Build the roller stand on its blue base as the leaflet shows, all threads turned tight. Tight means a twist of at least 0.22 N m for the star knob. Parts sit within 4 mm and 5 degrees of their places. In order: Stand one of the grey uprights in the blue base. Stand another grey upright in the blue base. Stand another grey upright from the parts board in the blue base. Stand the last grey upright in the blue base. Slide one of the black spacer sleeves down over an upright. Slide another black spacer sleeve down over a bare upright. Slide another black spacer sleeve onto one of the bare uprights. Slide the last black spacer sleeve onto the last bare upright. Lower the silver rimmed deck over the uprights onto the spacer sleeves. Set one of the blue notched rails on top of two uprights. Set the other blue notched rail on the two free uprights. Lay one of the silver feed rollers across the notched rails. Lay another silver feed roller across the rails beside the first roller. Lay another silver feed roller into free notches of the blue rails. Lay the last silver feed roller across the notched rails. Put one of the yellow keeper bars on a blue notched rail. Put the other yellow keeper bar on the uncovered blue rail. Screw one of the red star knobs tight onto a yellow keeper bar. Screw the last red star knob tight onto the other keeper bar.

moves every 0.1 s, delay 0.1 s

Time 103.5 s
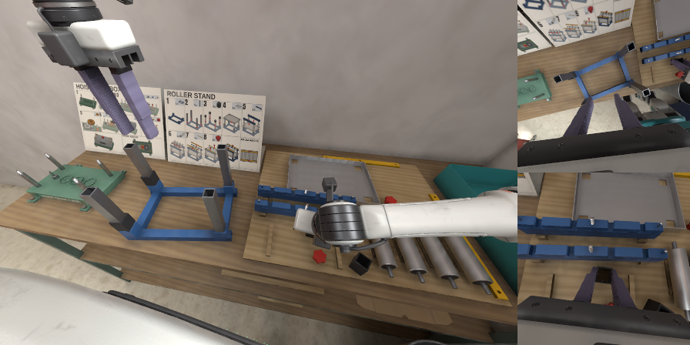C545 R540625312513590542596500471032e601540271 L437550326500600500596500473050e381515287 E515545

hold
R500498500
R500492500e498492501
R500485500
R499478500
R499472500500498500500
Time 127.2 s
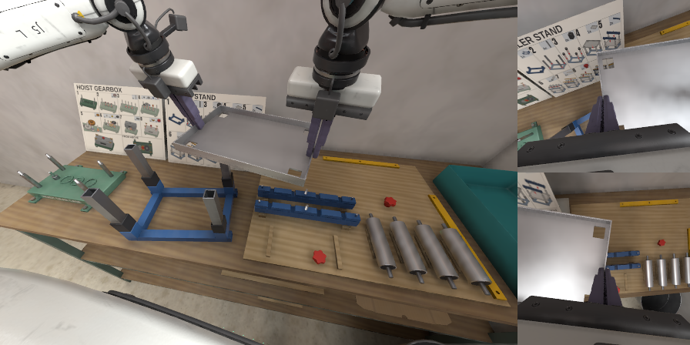C545 R528564327508598519592500462003e580491266 L455564358514594532592500462003e386518294 E515545

R495503496
L499499499500500501500
hold
hold
R500498500
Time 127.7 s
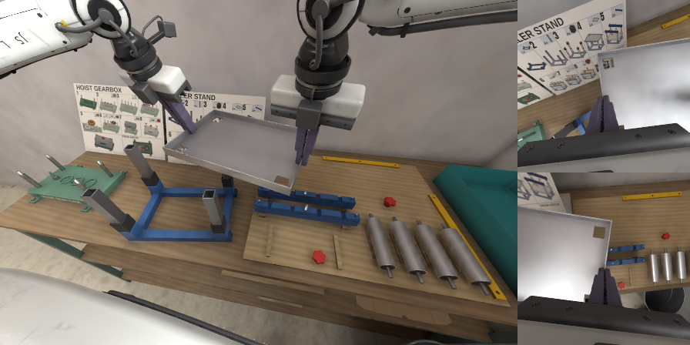C545 R523566324508598518592500460003e577490266 L451566356514594532592500460003e383520291 E515545

B500500501
B500500509
B500500523
R499498500501500499500 B500500539
R498498500 L498499499 B500500553
L498499499 B500500562
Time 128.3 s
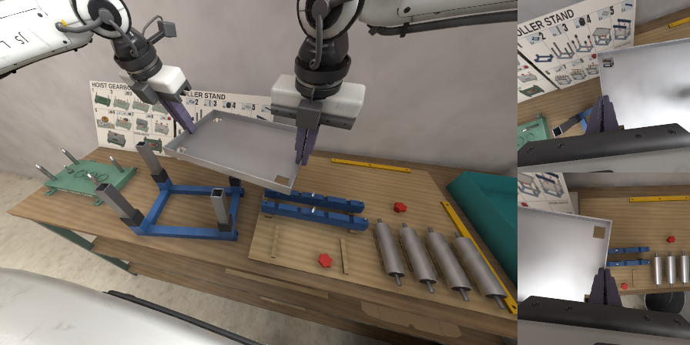C545 R523566324508598518592500460003e577490266 L451566356514594532592500460003e383520291 E515545

R499498499 B500500567
L499498499 B500500567
B500500563
L500498499 B500500554
B500500542
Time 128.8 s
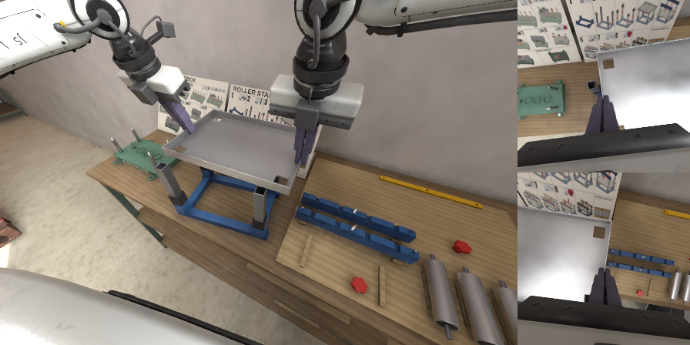C545 R523566324508598519592500460003e576490266 L450566356514594532592500460003e383520291 E515545

B500500527
L502498499 B500500511
R503499499
L502498500
hold
